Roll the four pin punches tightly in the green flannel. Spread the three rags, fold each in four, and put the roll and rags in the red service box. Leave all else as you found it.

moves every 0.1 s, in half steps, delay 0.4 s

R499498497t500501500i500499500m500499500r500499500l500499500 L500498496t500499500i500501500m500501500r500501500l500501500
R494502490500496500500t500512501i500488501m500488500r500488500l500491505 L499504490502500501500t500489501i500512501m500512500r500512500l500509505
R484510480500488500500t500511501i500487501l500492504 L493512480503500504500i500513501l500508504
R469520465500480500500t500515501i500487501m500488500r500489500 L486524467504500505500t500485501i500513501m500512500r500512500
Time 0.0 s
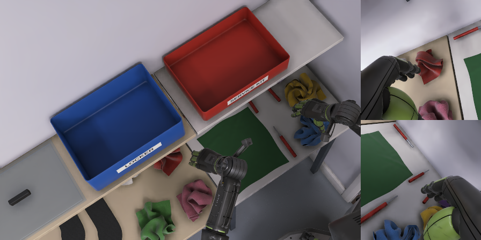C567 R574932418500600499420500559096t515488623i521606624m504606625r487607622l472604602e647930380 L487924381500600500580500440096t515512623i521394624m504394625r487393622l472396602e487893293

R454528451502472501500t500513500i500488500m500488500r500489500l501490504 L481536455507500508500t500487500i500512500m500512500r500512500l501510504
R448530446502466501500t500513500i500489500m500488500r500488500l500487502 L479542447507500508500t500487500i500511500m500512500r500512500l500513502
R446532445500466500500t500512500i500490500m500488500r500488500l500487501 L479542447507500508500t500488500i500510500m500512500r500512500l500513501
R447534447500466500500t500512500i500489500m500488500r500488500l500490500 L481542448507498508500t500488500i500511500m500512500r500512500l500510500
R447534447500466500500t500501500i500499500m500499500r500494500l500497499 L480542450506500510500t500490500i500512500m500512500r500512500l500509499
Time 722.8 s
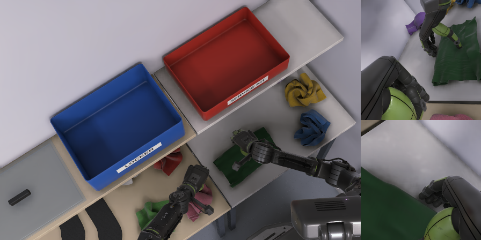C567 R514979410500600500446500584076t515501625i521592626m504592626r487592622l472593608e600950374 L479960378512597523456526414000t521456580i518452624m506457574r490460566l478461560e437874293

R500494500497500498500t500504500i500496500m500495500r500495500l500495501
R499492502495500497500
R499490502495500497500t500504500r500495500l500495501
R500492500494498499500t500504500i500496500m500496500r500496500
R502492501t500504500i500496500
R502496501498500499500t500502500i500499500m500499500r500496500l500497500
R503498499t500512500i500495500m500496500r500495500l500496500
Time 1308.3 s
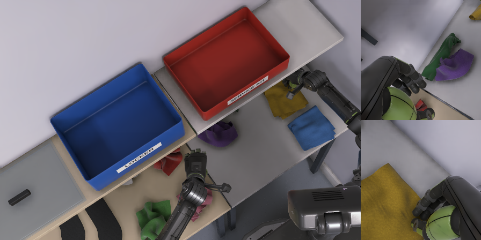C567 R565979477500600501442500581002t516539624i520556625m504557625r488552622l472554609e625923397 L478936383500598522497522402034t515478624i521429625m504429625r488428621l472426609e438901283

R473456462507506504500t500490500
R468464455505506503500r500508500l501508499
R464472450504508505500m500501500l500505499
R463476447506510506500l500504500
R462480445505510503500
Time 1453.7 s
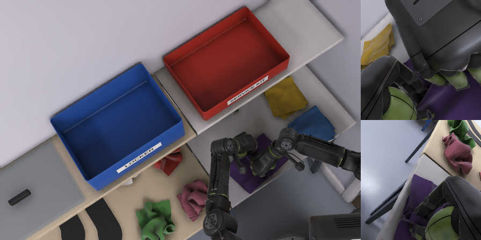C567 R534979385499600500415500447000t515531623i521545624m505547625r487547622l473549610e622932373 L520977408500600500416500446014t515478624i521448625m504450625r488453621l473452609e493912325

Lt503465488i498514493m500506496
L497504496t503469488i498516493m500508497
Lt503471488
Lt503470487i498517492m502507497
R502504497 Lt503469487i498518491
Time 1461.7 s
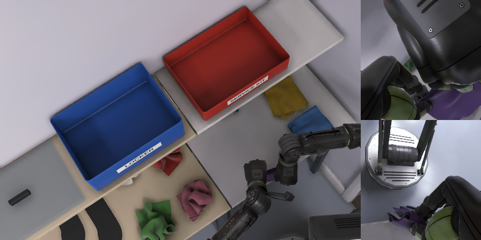C567 R554946377501592538497538408000t516531623i521546624m505546625r487548622l473549610e621907395 L529945378501597524496524403000t517465624i522451625m505455624r488453621l473452609e477929290

R511526492503478499500 L514528471505478503500
R509538496498480499500 L512540475501480503500
R505552498492486498500 L507554479499484502500e521514479
R503560502490490497500 L503562486497488501500
R500562504487492495500 L499566493494492499500
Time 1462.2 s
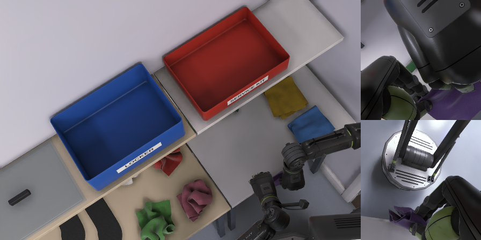C567 R557948375490589544520545413000t516531623i521546624m505546625r487548622l473549610e623904396 L533947370494595532520532408000t517465624i522451625m505455624r488453621l473452609e487938285

R499560506487496495500 L497564498492496498500
R496548507490500494500 L495552502491500500500
R496534507491502495500 L495538502491500500500
R500518504 L496520500
hold
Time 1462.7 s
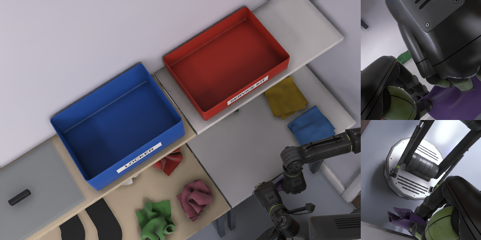C567 R559962374485592537534540415000t516531623i521546624m505546625r487548622l473549610e625909393 L536960365488594531535533412000t517465624i522451625m505455624r488453621l473452609e493942279

hold
hold
hold
hold
hold
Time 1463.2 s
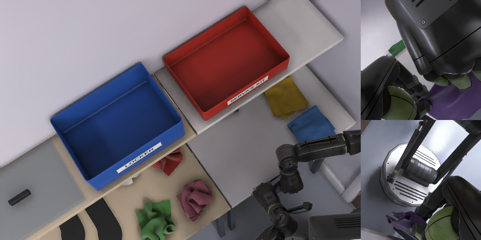C567 R558972375488595529537531412000t516531623i521546624m505546626r487548622l473549610e623911392 L535970366489596526537528411000t517465624i522451625m505455624r488453621l473452609e494943278

hold
hold
hold
hold
R499498502500502500500 L497502498
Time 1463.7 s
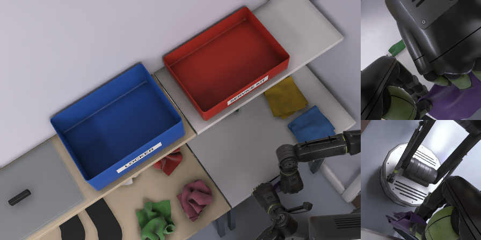C567 R558972375488595529537531412000t516531623i521546624m505546626r487548622l473549610e624911392 L535970366489596526537528411000t517465624i522451625m505455624r488453621l473452609e494943278

R495500509498502499500 L493504508496502500500
R488502518496502500500 L490508517492502498500e491492520
R481506530494502499500 L483510530489502496500e489490528
R478508540491502495500 L477512537487502495500e490488534
R477508542491502495500 L475512541487502495500
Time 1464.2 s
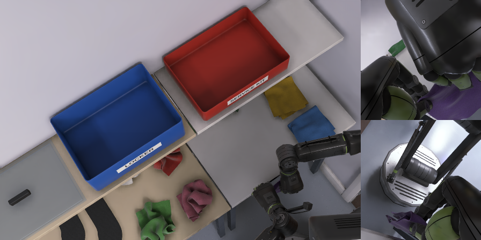C567 R558972375488595529537531412000t516531623i521546624m505546626r487548622l473549610e623911392 L535970366489596526537528411000t517465624i522451625m505455624r488453621l473452609e494943278

R476508544492502498500 L474510543487502495500
R476504544492502498500 L474508543487500495500
R476502544492502498500 L477504542487500495500
R476500544493502496500 L474502543489502496500
R476500544495502497500 L474502543489502496500
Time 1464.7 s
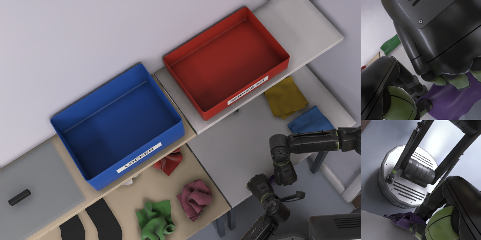C567 R553974383491597522537524410000t516531623i521546624m505546626r487548622l473549610e617911393 L531973374493598517537518409000t517465624i522451625m505455624r488453621l473452609e493940285

R473500544494500499500 L474502543487500495500
R475498545494500499500 L474500543487500495500e497474546
R476498544495502497500 L474500543487502495500e496472548
R477498542497502498500 L475500545487502495500e503472548
R477498542497500498500 L476500544487502495500e508470548
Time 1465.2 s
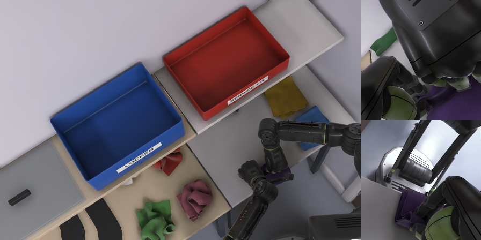C567 R547975395494599515537516408000t516531623i521546624m505546626r487548622l473549610e607910393 L524975386498600505538506408000t517465624i522451625m505455624r488453621l473452609e493937295

R478496540497500498500 L477496542487502495500
R482496531497500498500 L480498532489500496500
R488498521 L486498522493500496500
R495498509 L494498510497502498500
R499496502 L498496503
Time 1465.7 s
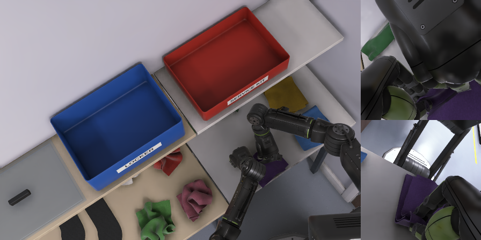C567 R540976407496600509537509408000t516531623i521546624m505547626r487548622l473549610e591906392 L517975398502600493538493408000t517465624i522451625m505455624r488453621l473452609e493930308

hold
hold
hold
hold
hold
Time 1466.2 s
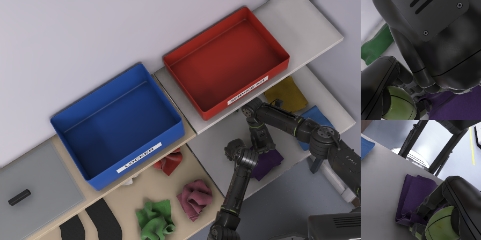C567 R537976413497600507538507408000t516531623i521546624m505547626r487548622l473549610e580903389 L514975403505599487537486408000t517465624i522451625m505455624r488453621l473452609e495925314

Rt503528489i498485493m500493495r500501500l499501500 Lt501472488i497518492m500505497r500499501l499498500
Rt501516495i500498498m499503498r500508501l499505500 Lt500484494i499505497m499495499r499491501l498492501
Rt499500500i501517503m499517500r500520502l498518501 Lt498503500i499487501m499482501r499479502l498481501
Rt499491501i500523501m498519500r500520500l499523500 Lt498512501i500480501m499477502r499478500l500479500
Rt499487502i499522500m499516500r501513499l500517500 Lt498516501i499480500m500482500r501485500
Ri499513499m499512500r501507498l501507499 Li500487499m500488500r501493499l502492499
Rt500496500i500505499m499506500l501503499 Lt500505500i500495499m500495500l501496500
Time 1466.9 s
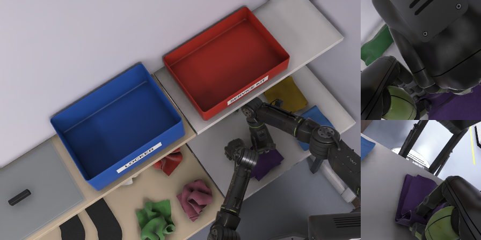C567 R537976413497600507538508408001t516533623i521548625m506550625r487552623l472552610e580902389 L514975403505599487537486408000t517464623i522449626m504452624r487449622l471447610e495925314

Ri501500500
Ri500499500 Lt500499500i500501500l500499500
hold
hold
hold
